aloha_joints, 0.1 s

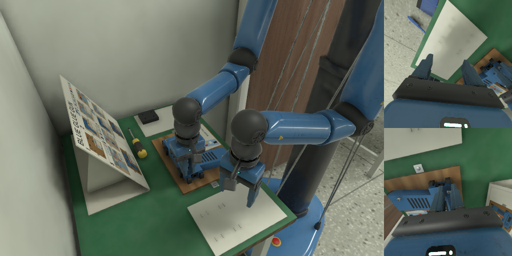R joints -33 20 73 0 -93 117, 482 42 845, 0 0 -100, 99 11 0, 18. L joints -1 -4 112 0 -108 -149, 406 210 892, 0 0 -100, 50 -87 0, 70. Torso joints 753. Base. Camera 661 542 1432, -28 -73 -62, -93 37 -1
[-0.014, -0.070, 1.954, 0.004, -1.883, -2.605, 0.75, -0.573, 0.348, 1.273, -0.005, -1.620, 2.036, 0.19, 0.753, 0.000, 0.000, 0.000]

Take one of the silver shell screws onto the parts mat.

[-0.014, -0.070, 1.954, 0.004, -1.883, -2.605, 0.75, -0.574, 0.349, 1.253, -0.005, -1.600, 2.038, 0.19, 0.753, 0.000, 0.000, 0.000]
